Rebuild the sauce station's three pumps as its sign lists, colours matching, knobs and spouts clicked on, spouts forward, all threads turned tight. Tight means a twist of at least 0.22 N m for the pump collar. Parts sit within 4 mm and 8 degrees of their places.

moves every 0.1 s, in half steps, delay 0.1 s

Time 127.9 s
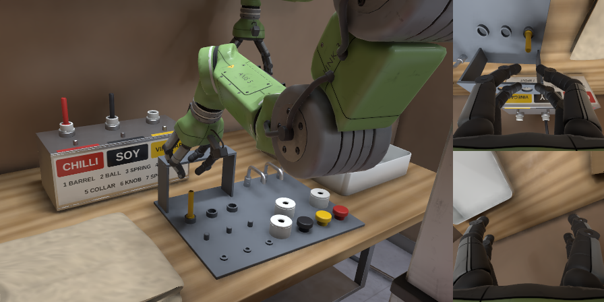C523 R519558557500600500402500479126t518426647i518574647m482574647r482426647e560488491 L485588443477590537415500447023t518519646i518480647m482481646r482519646e529531348

hold
hold
hold
L501516499
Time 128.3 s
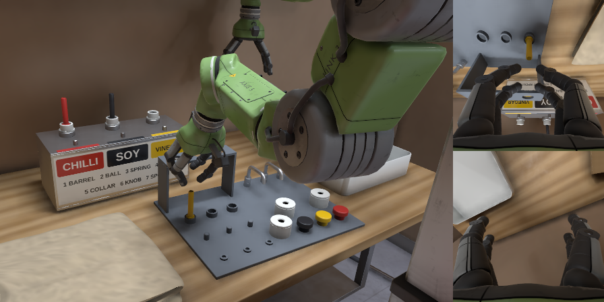C523 R519558557500600500402500479126t518426647i518574647m482574647r482426647e560488491 L486592442477590537415500448023t518519646i518480647m482481646r482519646e529532346

L501534499t500498500i500504499m500502500r500498500
L500542497t500496500i500506499m500505500r500496500
L500536497501500499500i500506500
L500522497t500496500i500504500m500505500r500496500
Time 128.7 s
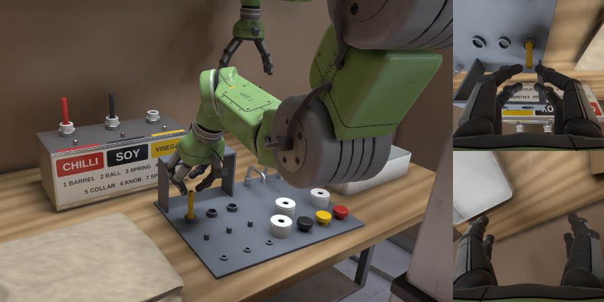C523 R519558557500600500402500479126t518426647i518574647m482574647r482426647e560488491 L486598442477590537415500448019t518518646i518483646m482482646r482518646e529534347

L501506499t500496500i500504500m500505500r500496500
L501500499t500496500i500505500m500505500r500496500
Lt500496500i500505500m500505500r500496500
Lt500501500i500499500m500505500r500496500
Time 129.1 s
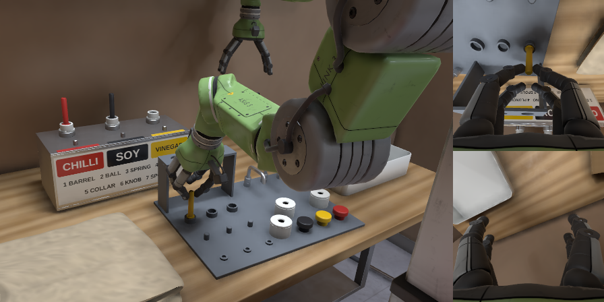C523 R519558557500600500402500479126t518426647i518574647m482574647r482426647e560488491 L486601442478590537415500448010t518513646i518487647m482488647r482513646e529535347

Li500499499m500505500r500496500
Lm500505500r500496500
Lr500496500
Lr500495500
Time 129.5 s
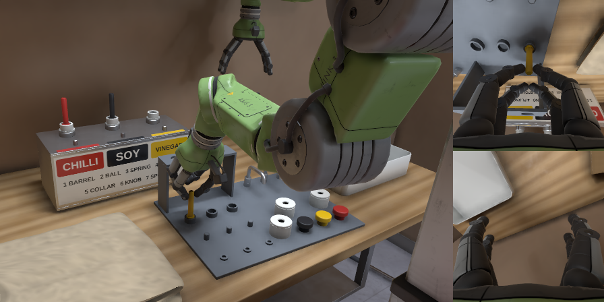C523 R519558557500600500402500479126t518426647i518574647m482574647r482426647e560488491 L486601442478590537415500448011t518514647i518487646m482494647r482509646e529535347

Lt500497499i500505499m500505498r500495498
L501494499t500498500i500502500m500502499r500497499
L501470499t500498500r500497499e500502500
L501440499t500494498i500508497m500511495r500490496
L500414497t500488495i500517492m500520490r500481491
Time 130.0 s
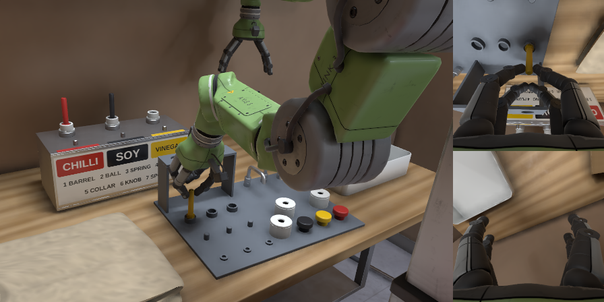C523 R519558557500600500402500479126t518426647i518574647m482574647r482426647e560488491 L486599442478590537415501448010t518513647i518487647m482494647r482507647e529535347

L500400500t500484492i500524488m500526485r500475486
L500404500
L498416504t500484493r500475486
L491428519500502500500
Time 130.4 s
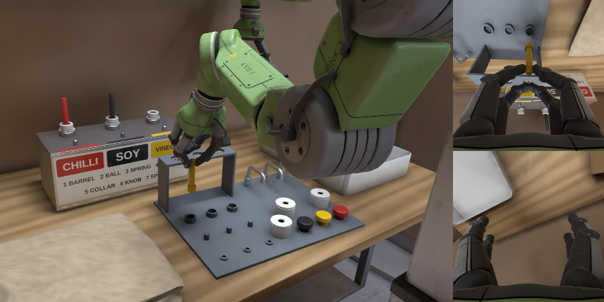C523 R519558557500600500402500479126t518426647i518574647m482574647r482426647e560488491 L486582442477590538415500448006t518512646i518489646m482496646r482506646e529531347

L481434539
L470440559500504500500
L464446573
L459450583500504500500
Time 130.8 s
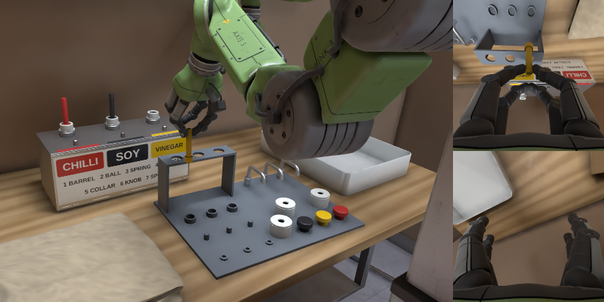C523 R519558557500600500402500479126t518426647i518574647m482574647r482426647e560488491 L483567447478590538414501449006t518511646i518489646m482496646r482506646e525529356

L459454586500504500500
L457460587500504500500
L457464587500504500500
L456468588501504501500
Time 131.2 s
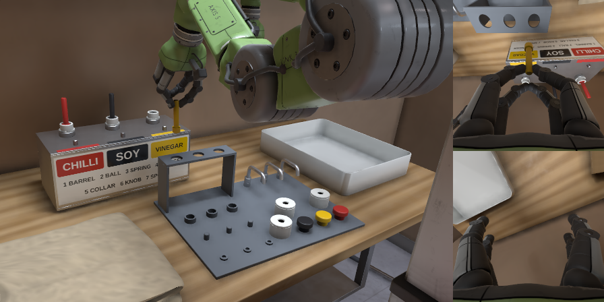C523 R519558557500600500402500479126t518426647i518574647m482574647r482426647e560488491 L474557468480590538413501451006t518511646i518489646m482496646r482506646e517525377

L457474590501504501500
L456480591503504500500
L456488591
L457498587503502500500
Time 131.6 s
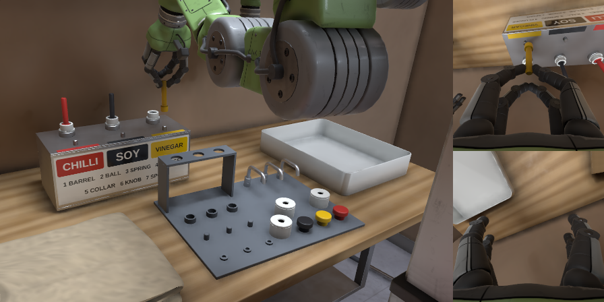C523 R519558557500600500402500479126t518426647i518574647m482574647r482426647e560488491 L464551487481591538411501454006t518511646i518489646m482496646r482506646e507519396

L462510577501504501500
L473522554
L484530530
L495524510
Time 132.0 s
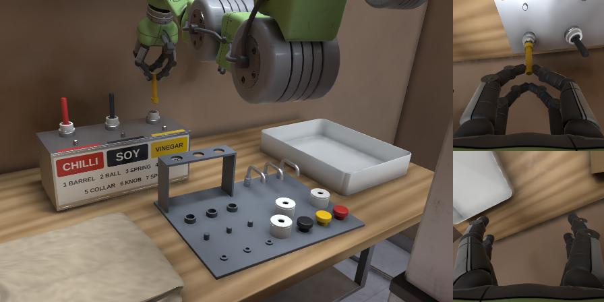C523 R519559558500600500402500479126t518426647i518574647m482574647r482426647e560488491 L456553503482591538410501456006t518511646i518489646m482496646r482506646e500514410

L500510500
hold
hold
hold
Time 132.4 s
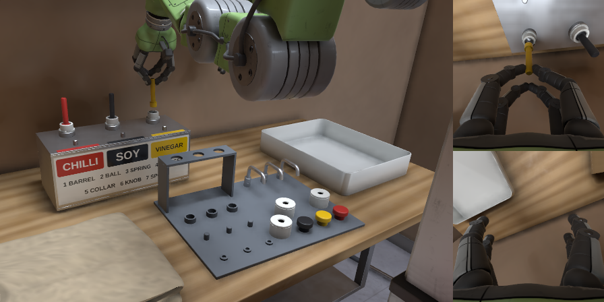C523 R519558557500600500402500479126t518426647i518574647m482574647r482426647e560488491 L456556505481590539410501456006t518511646i518489646m482496646r482506646e500515411

hold
hold
L500500497
hold
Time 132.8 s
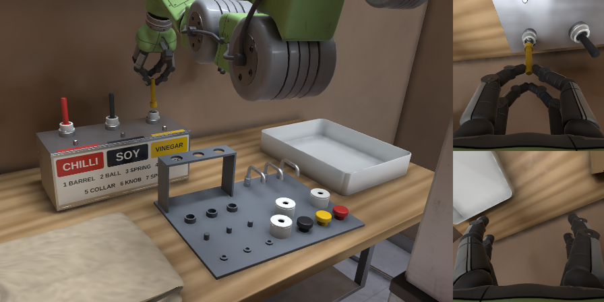C523 R519558558500600500402500479126t518426647i518574647m482574647r482426647e560488491 L456556505481590539410501456006t518511646i518489646m482496646r482506646e500515411

hold
hold
L500508497501500501500
L500516497500500503500
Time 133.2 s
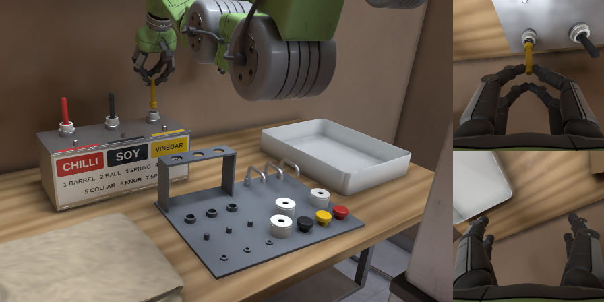C523 R519558557500600500402500479126t518426647i518574647m482574647r482426647e560488491 L456556505481590539410500456006t518511646i518489646m482496646r482506646e500515411

L502520496500500503500
L503516497
L503520497
L500518497
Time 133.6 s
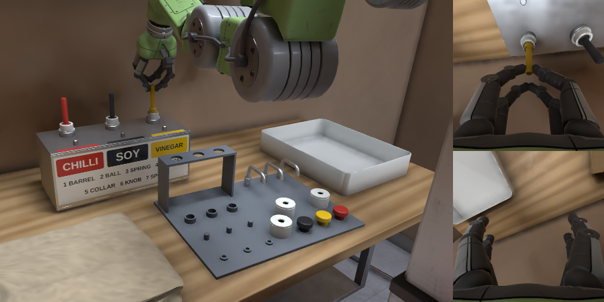C523 R519558557500600500402500479126t518426647i518574647m482574647r482426647e560488491 L456560505480590539410499456006t518511646i518489646m482496646r482506646e501517411

L500512497
hold
hold
hold
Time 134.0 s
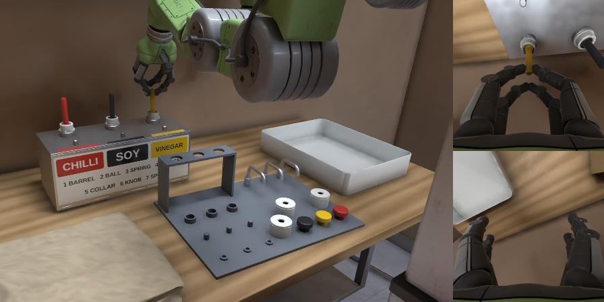C523 R519558557500600500402500479126t518426647i518574647m482574647r482426647e560488491 L456563505480590539410499456006t518511646i518489646m482496646r482506646e501519411

hold
hold
L502498496
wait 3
L500496497t500492496i500512495m500513494r500487494
Lt501500500i500501500m500501500r500499500
L500496497t500501500i500499500m500499500r500501500
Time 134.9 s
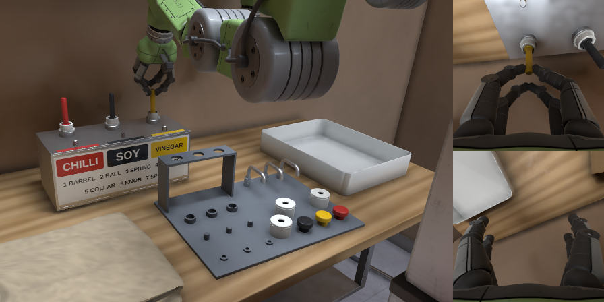C523 R519558557500600500402500479126t518426647i518574647m482574647r482426647e560488491 L456563505480590539410499456006t518512646i518489646m482496647r482506646e501519410

Lt500501500i500498500m500499500r500501500
Lt500502499i500498499m500498499r500502499
Lt500502499i500498499m500498499r500502499
Lt500508500i500492500m500488499r500512499
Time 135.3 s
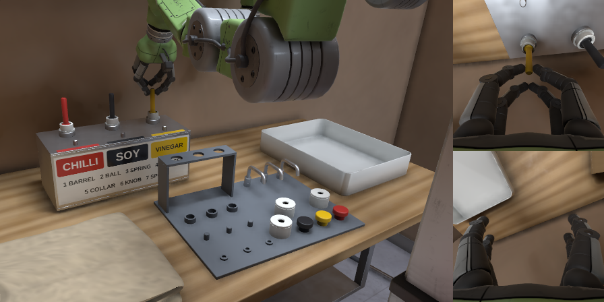C523 R519558557500600500402500479126t518426647i518574647m482574647r482426647e560488491 L456562505480590539410499456011t519514646i518487646m482493647r482508647e501518410

Lt500506501i500493501m500487500r500511500
Lt500503501i500496501
L502494496
L502474496
